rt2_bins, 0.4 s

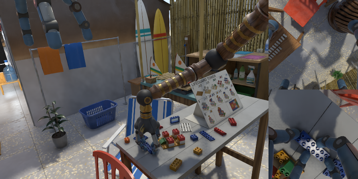R 572 31 19, 0 0 -100, 98 -22 0, 90, tips 0 -55 179, 22 0 179, 0 55 179, -23 0 179. L 368 480 633, 0 0 -100, 0 -100 0, 195, tips 0 110 179, 110 0 179, 0 -110 179, -110 0 179. Base. Camera -65 572 642, 75 -57 -33, -63 -77 -10

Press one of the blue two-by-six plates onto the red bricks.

0 128 128 128 128 128 128 150 128 132 127 124 128 125 128 122 127 132 128 125 128 128 128 128 128 128 0 128 128 128 128 128 128 128 128 128 128 128 128 128 128 128
